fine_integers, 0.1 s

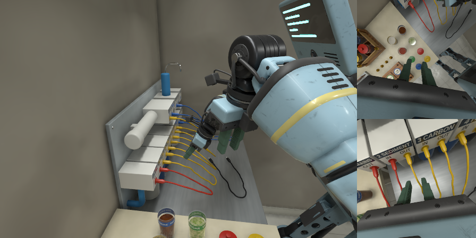R 582 -45 228, 54 -8 -84, -13 -99 0, 26. L 450 273 458, 14 -21 -97, -82 -57 0, 26. Base. Camera 496 688 693, 15 -91 -38, -99 -15 -3
58153,-4533,22779,29641,-1980,8819,2609,44955,27283,45751,26607,-13971,3414,2591,0,0,0

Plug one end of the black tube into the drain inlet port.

52186,-5376,22784,29081,-3976,8517,2609,44964,27287,45770,26613,-13973,3417,2591,-2,0,-1
